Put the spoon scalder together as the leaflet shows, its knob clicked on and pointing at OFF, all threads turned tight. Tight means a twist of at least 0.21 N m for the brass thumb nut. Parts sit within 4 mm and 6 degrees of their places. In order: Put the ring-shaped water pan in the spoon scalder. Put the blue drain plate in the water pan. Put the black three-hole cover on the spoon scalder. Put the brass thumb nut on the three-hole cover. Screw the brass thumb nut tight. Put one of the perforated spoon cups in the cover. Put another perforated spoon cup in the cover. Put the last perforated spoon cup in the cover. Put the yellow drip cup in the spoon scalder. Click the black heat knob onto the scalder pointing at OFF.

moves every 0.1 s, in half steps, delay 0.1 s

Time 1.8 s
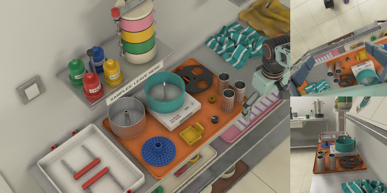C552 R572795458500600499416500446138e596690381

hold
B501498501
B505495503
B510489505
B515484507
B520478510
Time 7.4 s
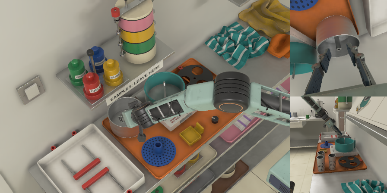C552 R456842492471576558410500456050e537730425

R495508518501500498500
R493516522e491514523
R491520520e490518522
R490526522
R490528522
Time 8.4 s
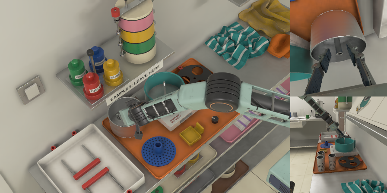C552 R452850500472576559410501456050e532738432

hold
R500500500500500500462
hold
hold
hold
hold
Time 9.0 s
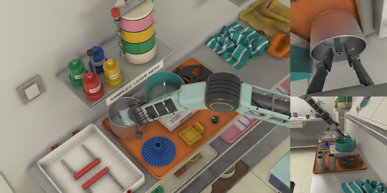C552 R452850500472576559410501456029e532738432

hold
hold
R500500500500500500493
R500498500
R501488498500498500504
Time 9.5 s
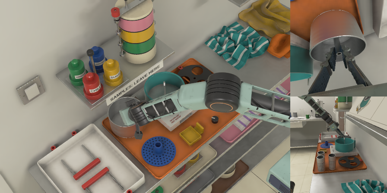C552 R452850500472576559410501456017e532738432

R502476497
R511456488499496497500
R521442476498494496500
R536428462496488495500
R550420452496480492500
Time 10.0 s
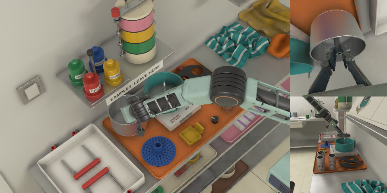C552 R455842497471577557412502453017e536731432

R558418450492474490500
R563418461491472489500
R567418483488466489500
R570420504486460488500
R572432522488458489500
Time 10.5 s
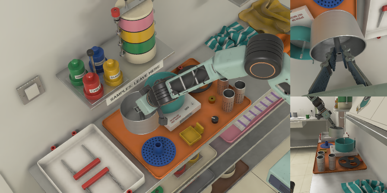C552 R470821487465584542427504432017e559706438

R572446532490458490500e595460555
R566460538493458495500e581474541
R560470543494460501500e574484543
R557478551495460504500e570492550
R546484560496458509500e562504562
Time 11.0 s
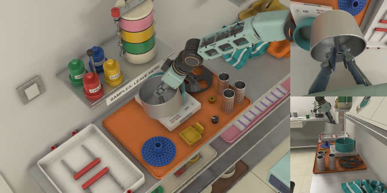C552 R489808495458589519458500409017e585696453

R530492566497458515500e551516574
R514500575499458519500e543534593
R499506587503454521500e544556617
R491512588504454522500e540574622
R484514576505464521500
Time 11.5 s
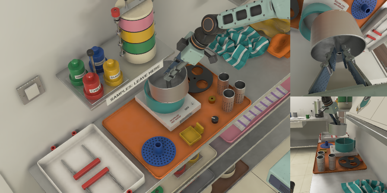C552 R495807513443582496499495400017e599703476

R486518549507476514500
R491520523505488506500
R497516508502496501500
hold
hold
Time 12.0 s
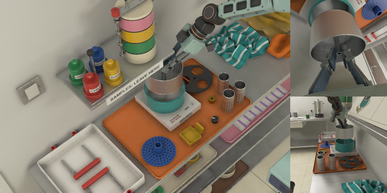C552 R492812525437576486520499402016e602717493

hold
hold
R500500500501500498500
R498502499501500496500
R498508499501500496500
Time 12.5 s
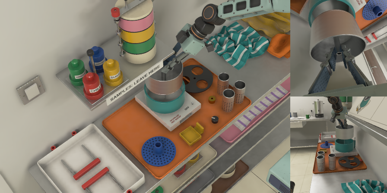C552 R492812525437577486520499402016e601716493

R498516499
R502524501
R503532499
R503546499
R500560500
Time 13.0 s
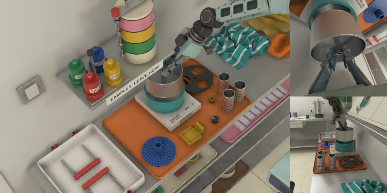C552 R492818525439578487520499402016e600718494

R500570500
R500568500
R500554500
R500538500
R502526501
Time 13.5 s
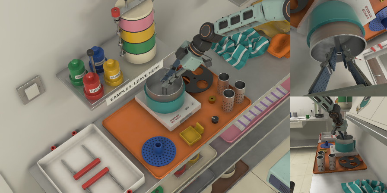C552 R492836525439578486520499402016e598728502

R503520499
R502510501
hold
hold
R500500500500500500536
